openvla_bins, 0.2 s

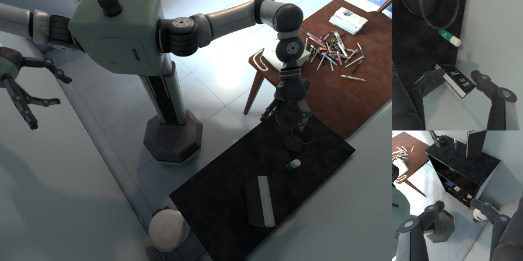R -350 -105 496, 78 37 51, -18 91 -38, 46, tips 0 -33 145, 23 103 129, 0 31 147, -23 103 129. L 310 -18 640, 15 95 27, 43 18 -88, 46, tips 0 33 145, 23 -103 129, 0 -31 146, -23 -103 129. Camera 793, -6 -40 -92

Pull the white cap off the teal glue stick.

128 128 128 128 128 128 94 128 128 128 128 128 128 128 128 128 128 128 128 132 132 132 126 101 118 93 128 128 128 128 128 128 128 128 128 128 128 128
